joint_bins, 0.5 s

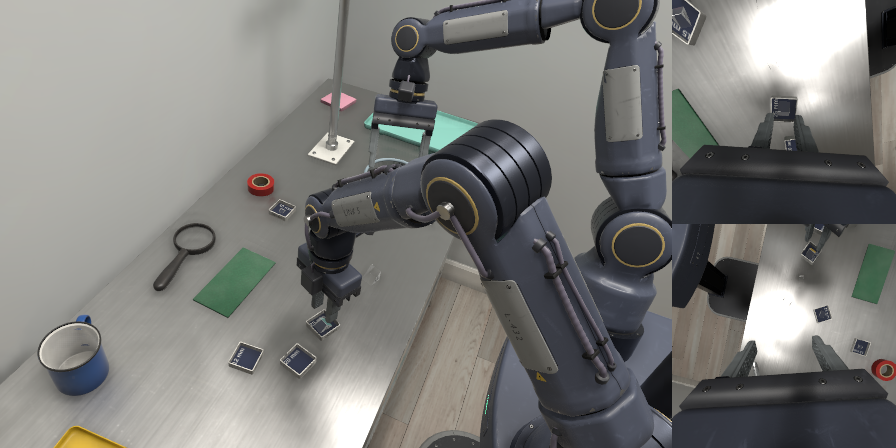R joints -1 25 -12 86 4 76 62, 467 -245 204, -11 34 -93, 95 31 0, 80. L joints -32 52 -12 91 -13 47 97, 480 19 56, 0 1 -100, -90 43 0, 29. Torso joints 499. Camera 275 555 780, 26 -69 -68, -91 -42 8

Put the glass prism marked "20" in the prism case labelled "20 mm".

128 128 128 128 128 128 127 185 131 135 128 128 129 121 128 66 128
